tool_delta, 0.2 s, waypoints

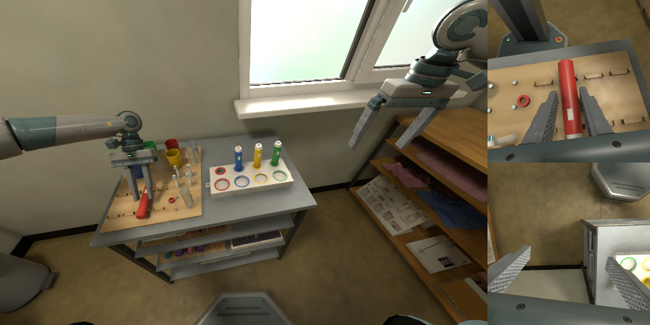R 380 284 367, 0 100 0, -100 0 -1, 128. L -361 497 335, 11 82 -56, -98 0 -19, 37. Base. Camera 1323, 0 70 71, 100 0 0

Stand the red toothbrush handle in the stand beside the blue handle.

R500500500500500500500 L491500512 B500500500
